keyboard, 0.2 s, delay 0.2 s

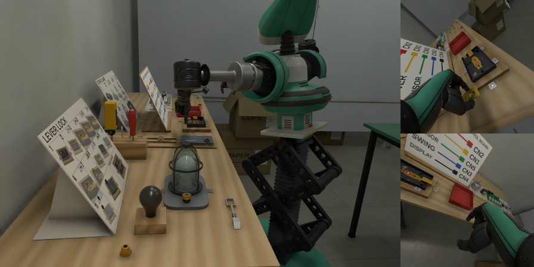R 184 329 1867, -1 100 1, -98 -1 20, 34, tips 15 13 125, 15 80 126, 6 44 74, -10 40 66, -21 39 59. L -58 414 1489, 0 100 -1, 9 -1 -100, 11, tips 15 -28 124, 15 -66 126, 6 -43 68, -10 -41 60, -21 -40 55. Base. Camera 488, 1 31 95, 100 -4 0

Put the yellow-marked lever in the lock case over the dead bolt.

L> d5 r2 w12 q8 x11
